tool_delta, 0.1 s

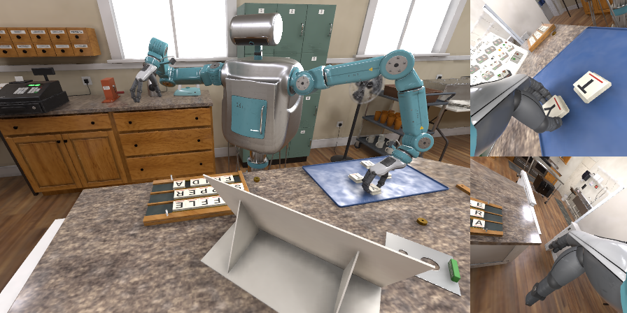R -390 228 983, 0 100 0, -58 0 -82, 96, tips 15 -12 123, 21 106 124, 4 106 125. L 539 517 689, -2 100 0, 97 2 26, 38, tips 15 -20 124, 21 -73 125, 4 -74 125. Base. Camera 542, 0 48 88, 100 1 0

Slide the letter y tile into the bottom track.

R500500500t500500500 L503489480500500500485t502478495i499515496m500509498 B500500500
